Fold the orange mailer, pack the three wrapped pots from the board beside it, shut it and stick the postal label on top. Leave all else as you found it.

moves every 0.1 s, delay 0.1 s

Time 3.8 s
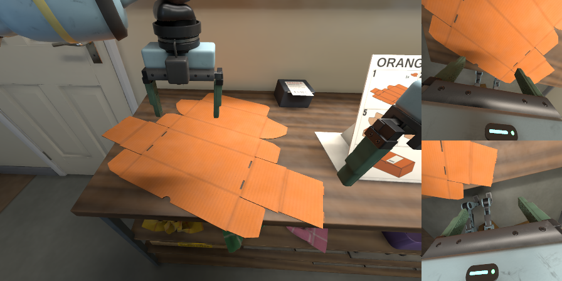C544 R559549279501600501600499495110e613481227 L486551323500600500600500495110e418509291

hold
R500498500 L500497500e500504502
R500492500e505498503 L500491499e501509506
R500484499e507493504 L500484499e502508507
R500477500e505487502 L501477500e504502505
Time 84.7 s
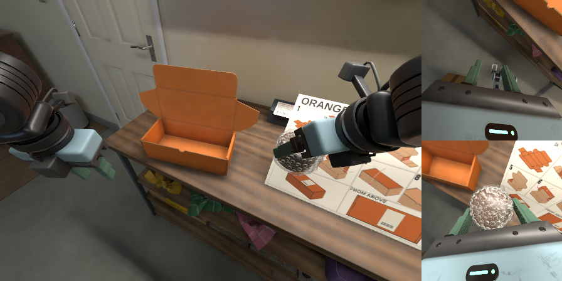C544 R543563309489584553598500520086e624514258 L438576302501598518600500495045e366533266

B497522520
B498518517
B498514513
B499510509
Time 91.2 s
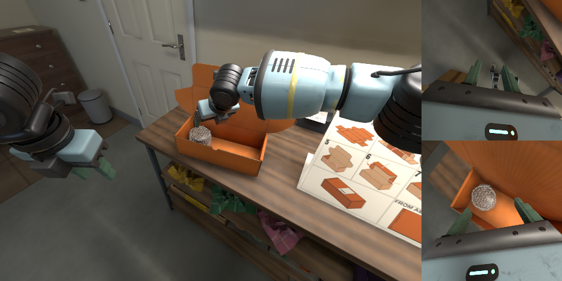C544 R504586362481583552594499535095e582527292 L438576302501598518600500495045e366533266

R553489468497503500500
R555492468497504500500e553492474
R556492468498504500500e550492470
R556493467498504499504e549495466
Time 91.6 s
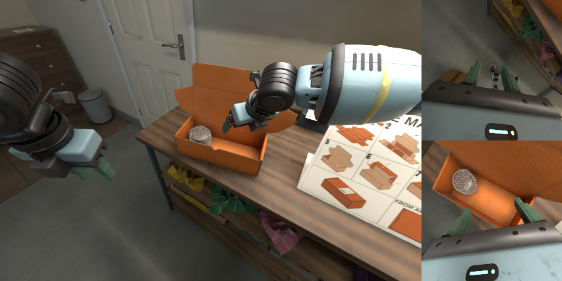C544 R524582351483584551595501531095e599524284 L438576302501598518600500495045e366533266

R555494467497504499500e547498463
R555493468497504500500
R554494467498504500500
R555496466497505499500
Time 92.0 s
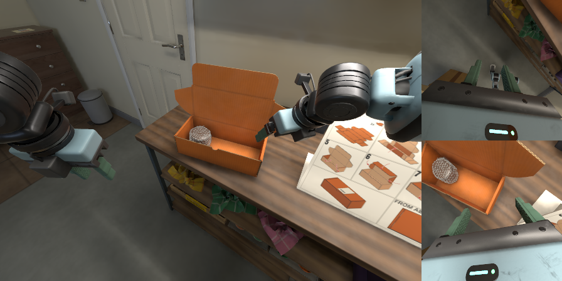C544 R547579337486586550597501525099e619523268 L438576302501598518600500495045e366533266

R555495466497505499500
R555496466498504500504e533516445
R555497466498504500500e529518442
R554498466497504500500
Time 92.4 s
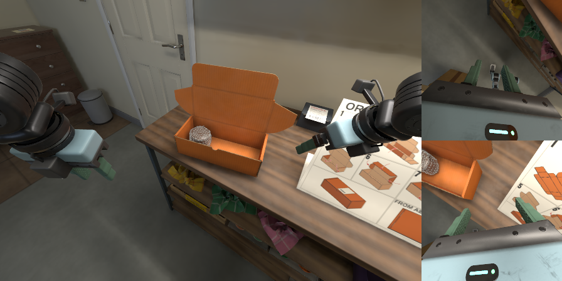C544 R570577322490587549598501519103e635528246 L438576302501598518600500495045e366533266

R554498466497504500500
R555498466498504500500
R554498466498504499500
R554499465498504499503
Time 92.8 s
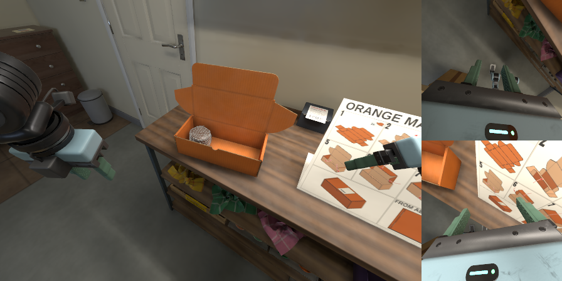C544 R593575308493588547599501513103e643540221 L438576302501598518600500495045e366533266

R554500465498504500500
R555500465497505500500
R555501466497505499500
R555502466498504499504e489523464
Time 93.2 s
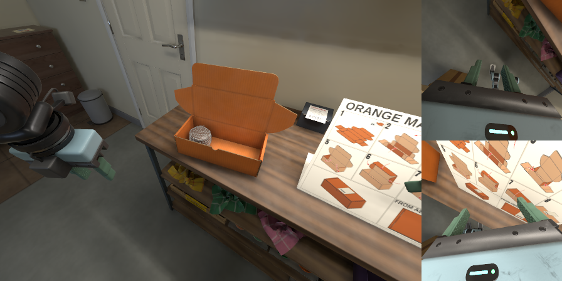C544 R616575293496589545600501507106e642553200 L438576302501598518600500495045e366533266

R555503466498504500500e489515465
R556504467498504500500
R556506467498504499500
R556506469499504499500e490508480
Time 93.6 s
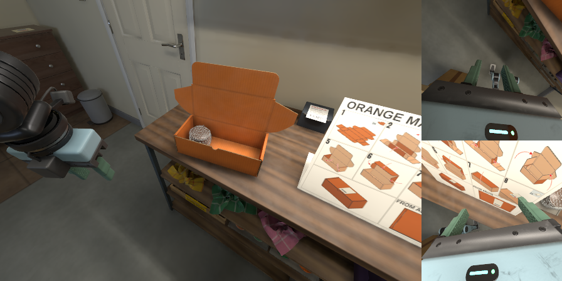C544 R642575276499590543600501500110e636559182 L438575301501598518600500495045e366532266

R557510471498504500500e493507488
R557513475499503500500e496503493
R557519480499502499500e499501498
R557522487e503499506
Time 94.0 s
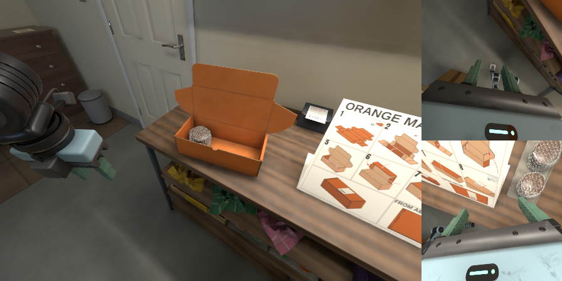C544 R663580266501591541600501496110e634562179 L438576302501598518600500495045e366533266

R554527499499501499500
R550530509
R538525512
R525517510
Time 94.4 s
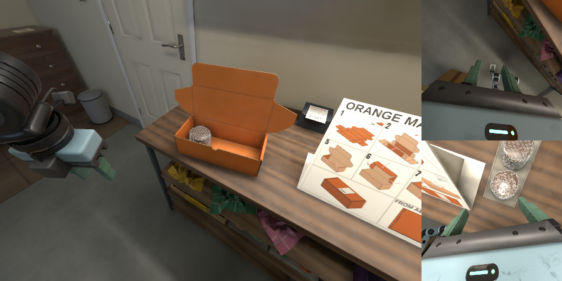C544 R686590264501591541600501495110e637559184 L438576302501598518600500495045e366533266

R512508506
hold
hold
hold
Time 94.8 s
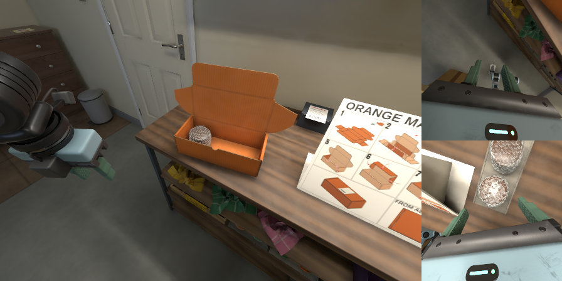C544 R692595267502591540600500495110e639557189 L438576302501598518600500495045e366533266

hold
R502513508
R504525515e503501512
R505531518e504502516
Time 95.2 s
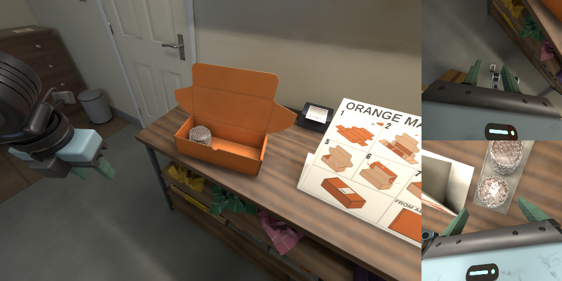C544 R693597268502591541600500495110e639557190 L438576302501598518600500495045e366533267

R505531517e504500516
R503526513e503496512
R502518508e502495508
R501509504e501497504
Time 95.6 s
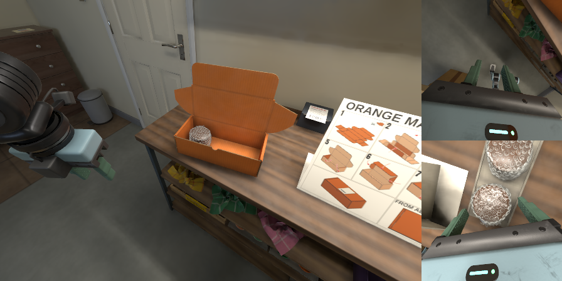C544 R695610275502591540600500495110e641556197 L438576302501598518600500495045e366533266

Re500499501
R500500500
R500500499500500500496
hold
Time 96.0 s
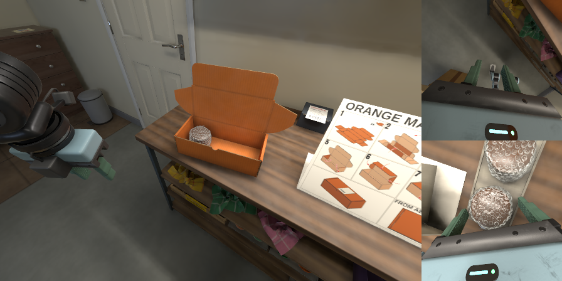C544 R695612276502591540600500495110e641556198 L438576302501598518600500495045e366533266

R500500500
hold
hold
R500500500500501500496
hold
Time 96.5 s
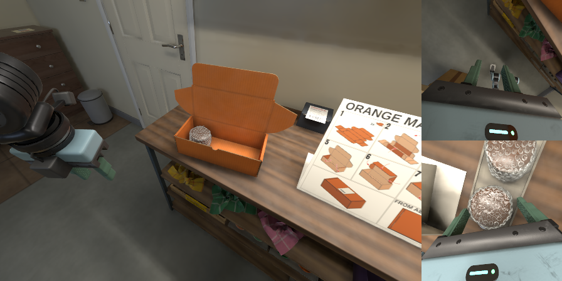C544 R695612276502591540600500495106e641556198 L438576302501598518600500495045e366533266

R500500500500500500496
hold
R500500500500500500496
hold
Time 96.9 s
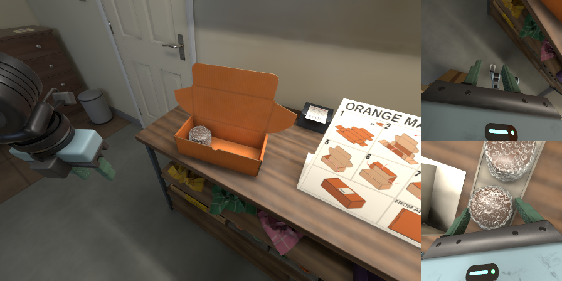C544 R695612276502591540600500494098e641556198 L438576302501598518600500495045e366533266

R500500500500500500496
hold
R500500500500500500496
hold
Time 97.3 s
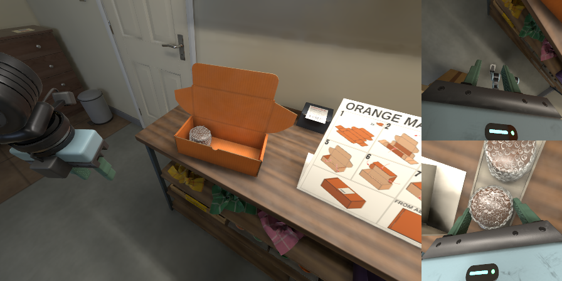C544 R695612276502591540600500494090e641556198 L438576302501598518600500495045e366533266

R500500500500500500496
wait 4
R500491500
R500480500
R499465501
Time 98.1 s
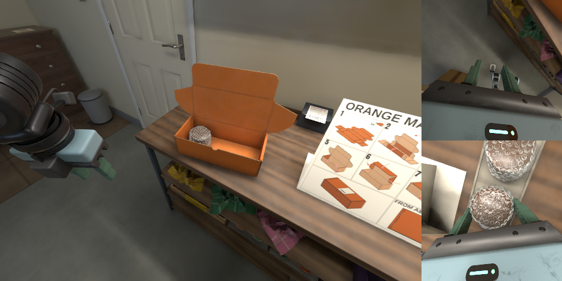C544 R695611276502592540600500494087e641556197 L438576302501598518600500495045e366533266

R498454499
R491449490
R482452479
R473456471e491512472
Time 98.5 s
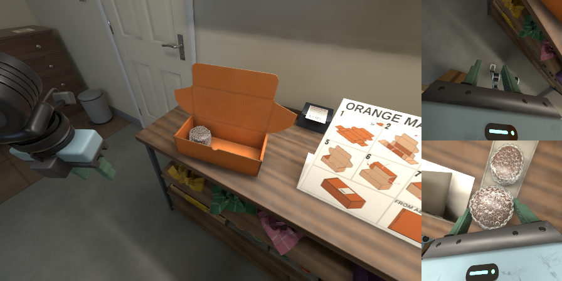C544 R693594274502592540600500494087e641554195 L438576302501598518600500495045e366533266

R466461469e489516472
R459464474501500501500
R454467483500502501500e490502475
R450474498500506500500e494494483
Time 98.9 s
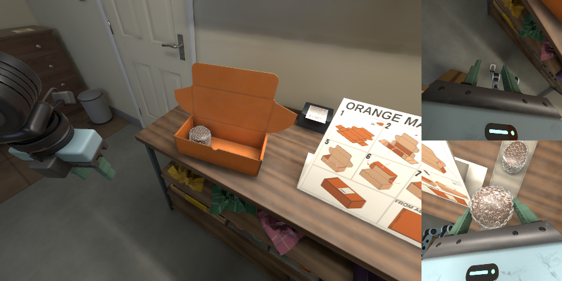C544 R679576262503591541600500493087e636560183 L438576302501598518600500495045e366533266

R446481513500509500500e498494493
R446488525500511501500e504493507
R448493531500512501500e508491517
R449495534500512500500e511489524
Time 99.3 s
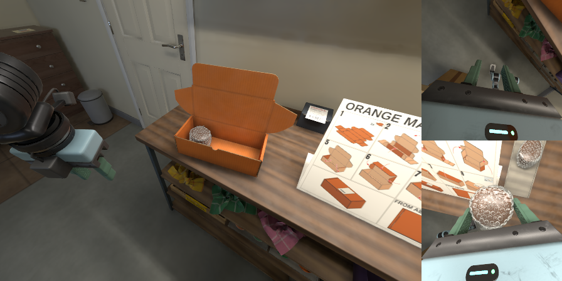C544 R655567267509591540598500479087e636556182 L438576302501598518600500495045e366533266

R449496535500511500500
R449498534500510500500
R450498534500510500500
R450500534500509500500
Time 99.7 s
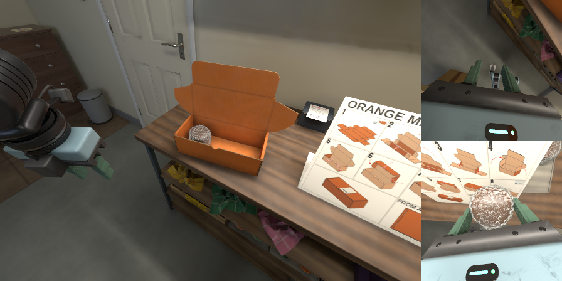C544 R633565282515591538593500463087e642548196 L438574301501598518600500495045e366532266

R449500533500508500500
R449501533501508500500e502479556
R448502533501507500500e496478559
R449503532500506500500
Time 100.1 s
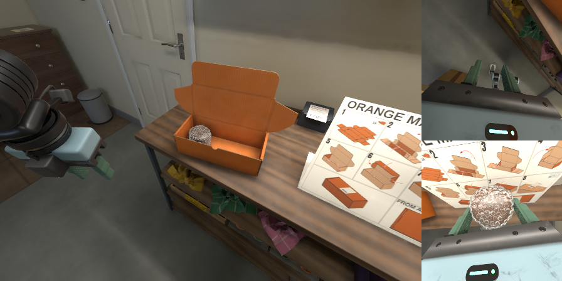C544 R614566295519591536588500453087e643542214 L438575301501598518600500495045e366532266

R449504531500505500500
R449504532501504500500
R448505532501503500500
R449506531500503499500
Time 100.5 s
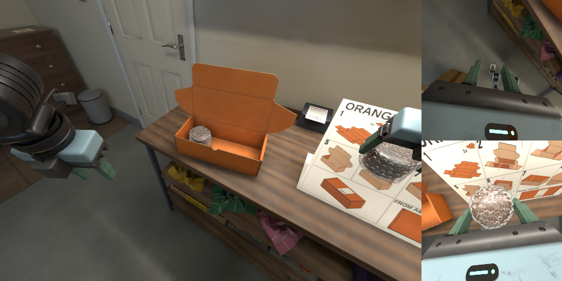C544 R592569309522591534584500446087e638537242 L438577302501598518600500495045e366533266

R449507532e465475550 Le500500501
R449509532501501500500e461474546
R450508532501501500500e460486543
R450512531e458499542
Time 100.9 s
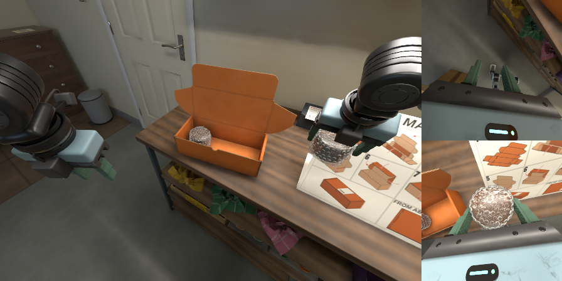C544 R568573325523591533582500443087e619529270 L438577302501598518600500495045e366533267

R451511532501500500500e455501539
R451514532e452504535
R450514533e451505531
R452515533e451506526
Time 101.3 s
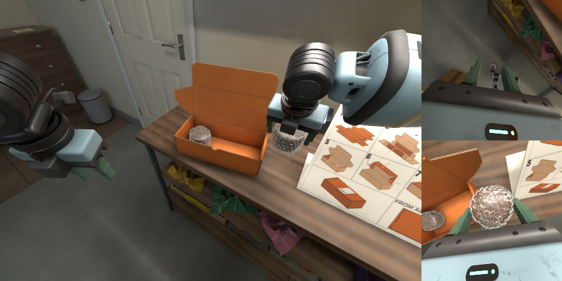C544 R546579339524591533582499443087e599529286 L438576302501598518600500495045e366533267

R456516532
R466513525
R478509516
R490503508
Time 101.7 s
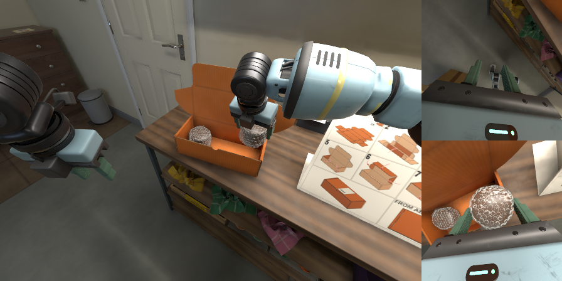C544 R529585350524591533582499443087e582533293 L438576302501598518600500495045e366533266

hold
hold
hold
R501510501
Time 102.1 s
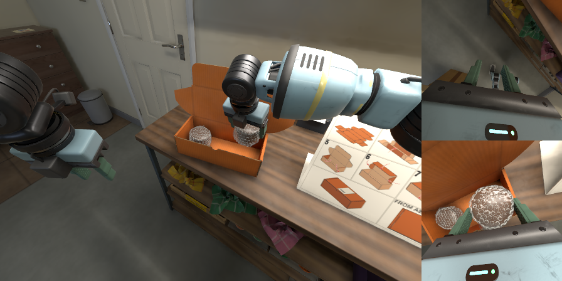C544 R528586352523591533582500443087e581534294 L438576302501598518600500495045e366533267

R501522501
R502532501
R501535500e499516502
R501538500e499515501
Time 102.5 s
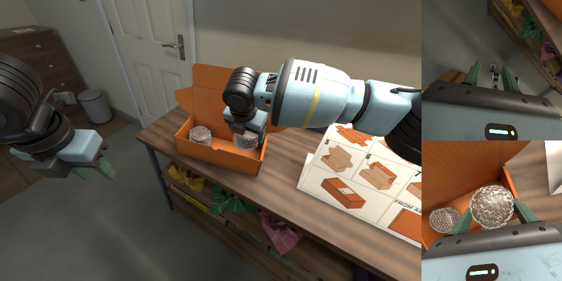C544 R528594352523591533582500443087e581538294 L438576302501598518600500495045e366533267

R499535499501500500500
R500528500
R500521499
R500514500
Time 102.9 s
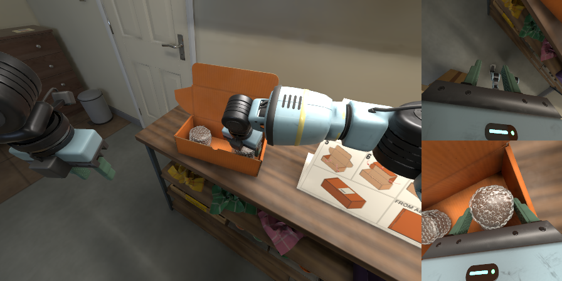C544 R528610352523591534582500443087e580546294 L438576302501598518600500495045e366533266

R499510500500500500510
R500506500500500500509
hold
hold
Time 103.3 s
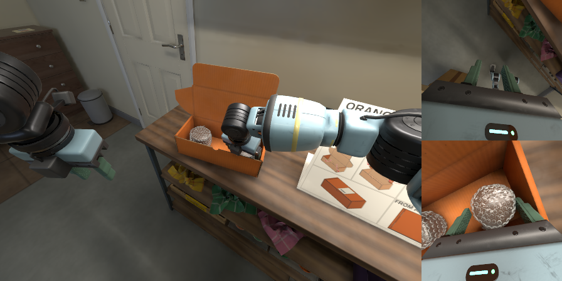C544 R528614353523591534582500443095e580548295 L438576302501598518600500495045e366533267

R500500499
hold
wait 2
R500486500
R500472500
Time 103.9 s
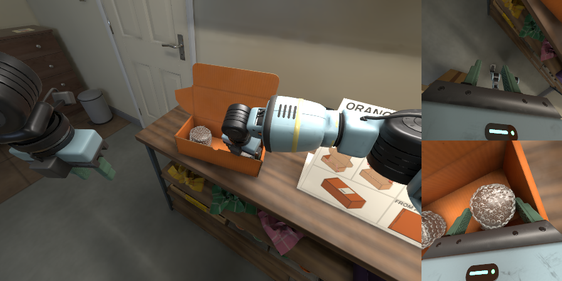C544 R528614352523591534582500443095e580548294 L438576302501598518600500495045e366533267

R500460501e503477499
R502457499e505476498
R511458495e513475495
R523465489
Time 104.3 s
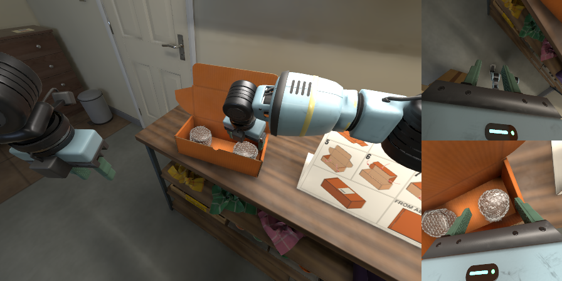C544 R530595351523591534582500443096e583538293 L438576302501598518600500495045e366533267

R538474482
R549485475499500500500
R554488473
R555487473e551492468
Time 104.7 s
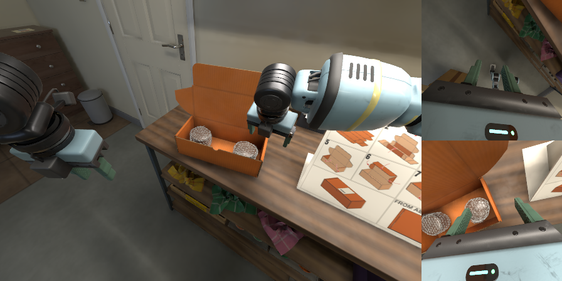C544 R546587343523591534582500443096e597534288 L438576302501598518600500495045e366533267

R553485473500499500500
R553484472500498500500
R554484472499498500500
R554485473499497500503
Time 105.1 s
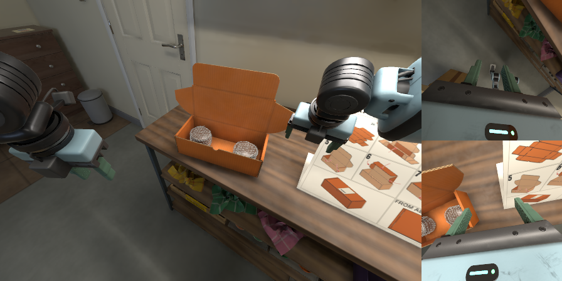C544 R569580331522591535584501445096e619532272 L438576302501598518600500495045e366533267

R553487473500497500500
R553488472500497500500e532505446
R553488471500497500500e528505443
R552489470500496500500
